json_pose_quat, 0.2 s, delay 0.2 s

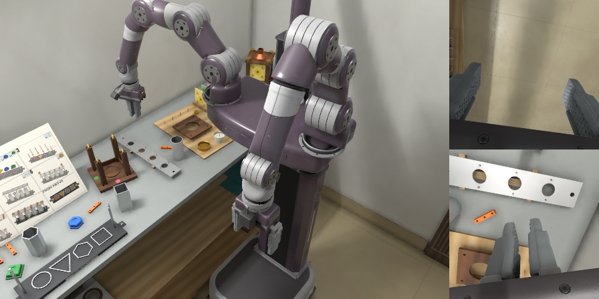R 137 -600 195, 1 -1 -100, 37 -93 2, 16. L 388 208 332, 0 0 -100, 0 100 0, 94. Base. Camera 872 541 1108, -57 -51 -65, -66 75 -1
{"right": {"position": [0.137, -0.600, 0.195], "rotation": [0.007, 0.982, 0.186, 0.004], "gripper": 0.016}, "left": {"position": [0.388, 0.208, 0.332], "rotation": [0.001, 0.000, -1.000, -0.001], "gripper": 0.094}, "base": [0.000, 0.000, 0.000]}

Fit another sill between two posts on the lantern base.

{"right": {"position": [0.024, -0.588, 0.195], "rotation": [0.000, 0.927, 0.376, 0.000]}}
